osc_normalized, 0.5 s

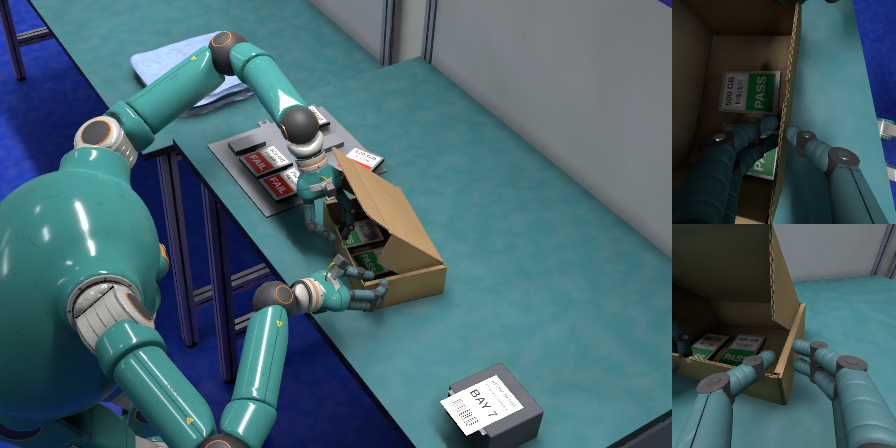R 549 -180 70, 86 37 -35, 38 -92 -4, 18, tips 0 -18 145, 12 17 146, -12 17 147. L 514 -17 51, 23 -38 -90, -97 -17 -17, 6, tips 0 10 146, 12 -14 146, -12 -11 147. Base. Camera 189 -1343 1327, 18 72 -67, 97 -22 2

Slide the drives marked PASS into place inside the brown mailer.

[0.001, -0.001, 0.008, 0.000, 0.000, 0.000, 0.71, 0.000, 0.000, 0.000, 0.000, 0.000, 0.000, 0.000, 0.000, 0.000, 0.001, 0.020, 0.008, 0.097, -0.023, 0.021, 1.00, 0.000, 0.012, 0.001, 0.000, 0.046, 0.004, 0.000, 0.010, 0.002, 0.000, 0.000, 0.000]
